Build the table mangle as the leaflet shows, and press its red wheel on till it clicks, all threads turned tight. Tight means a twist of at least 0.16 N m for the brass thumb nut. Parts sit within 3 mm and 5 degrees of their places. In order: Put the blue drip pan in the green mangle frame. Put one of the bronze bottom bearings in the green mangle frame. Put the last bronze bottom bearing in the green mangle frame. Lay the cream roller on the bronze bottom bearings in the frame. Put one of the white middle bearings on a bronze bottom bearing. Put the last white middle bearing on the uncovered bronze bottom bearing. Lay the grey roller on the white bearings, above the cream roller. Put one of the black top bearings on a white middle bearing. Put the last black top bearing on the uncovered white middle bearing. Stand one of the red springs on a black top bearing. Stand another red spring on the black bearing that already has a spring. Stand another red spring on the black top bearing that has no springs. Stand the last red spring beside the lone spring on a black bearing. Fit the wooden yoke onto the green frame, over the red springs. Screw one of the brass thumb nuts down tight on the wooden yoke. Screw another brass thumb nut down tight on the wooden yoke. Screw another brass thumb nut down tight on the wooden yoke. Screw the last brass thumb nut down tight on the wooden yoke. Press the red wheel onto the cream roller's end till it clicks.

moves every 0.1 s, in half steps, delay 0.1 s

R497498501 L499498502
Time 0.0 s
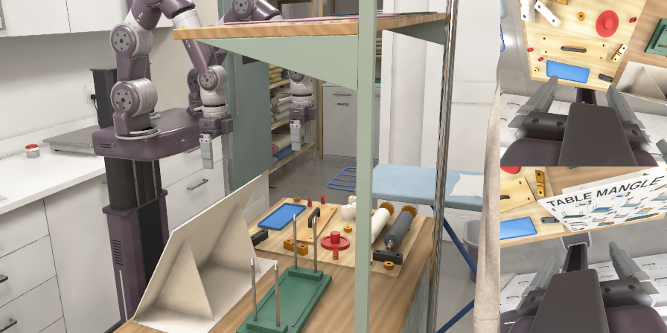C516 R476592585499600500454499411094e443474598 L539594635500600499454500411094e502486662

B499500503
B497500512
B493500523
L496498502 B490500535
B487499546
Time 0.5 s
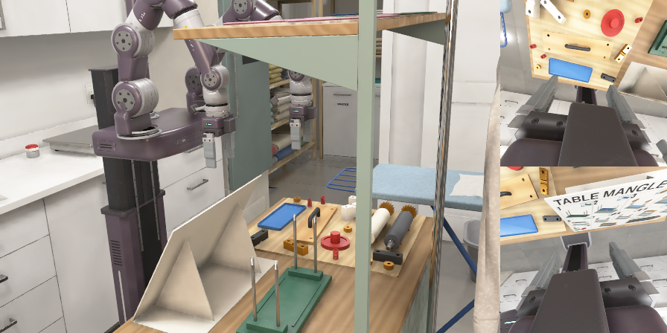C516 R477592588499600500459500409094e444474599 L539595641500600500459500409094e500486666

R497498505 B484499555
B482499563
B480499569
B479498574
B478498577
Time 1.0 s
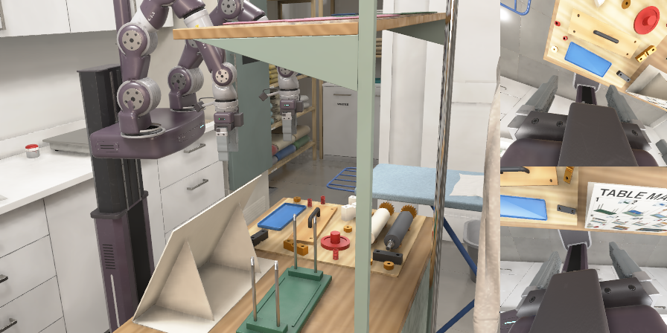C516 R483592605499600500481499402094e448474608 L530594671500600499480500402094e488486685

B478498577
B478498577
B478498575
B480499570
B482499565
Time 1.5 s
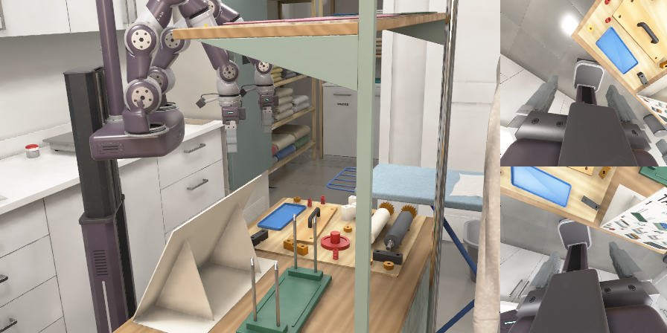C516 R483592627499600499509499400094e450474620 L510594704500600499509499400094e466486705

B484499557
B486499547
B489499538
B493500527
B496500515
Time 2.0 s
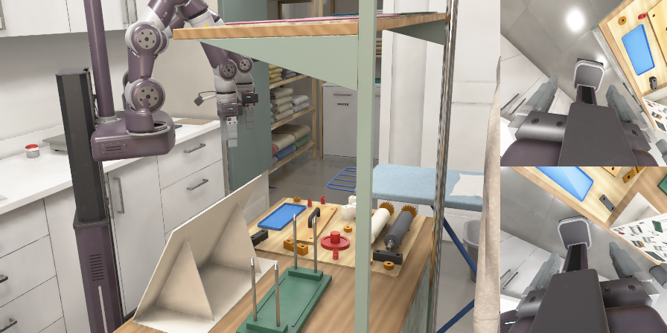C516 R480592641499600499528499404094e449474628 L493594722501600500527499404094e448486715

B498499507
B499496509
B498492519
B497487532
B496483543
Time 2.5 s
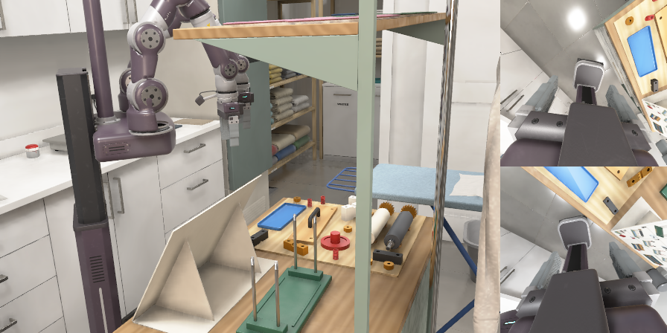C516 R481592644499600499533499406094e449474629 L489595725500600500533499406094e444486716

B495479552
B494475560
B494472568
B494470573
B494469577
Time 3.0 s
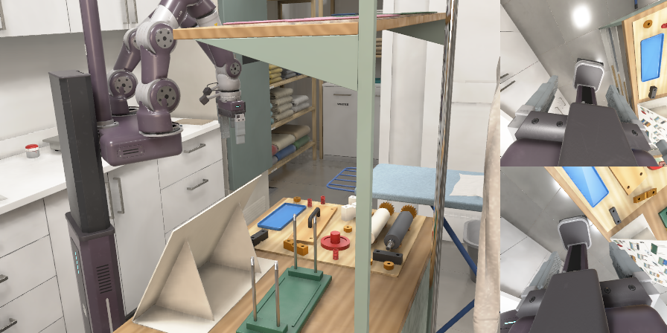C516 R484592650500600499553499415094e456474629 L474594730501600500553499415094e433486713

B493469579
B493468579
B494469575
B494470573
B494473568
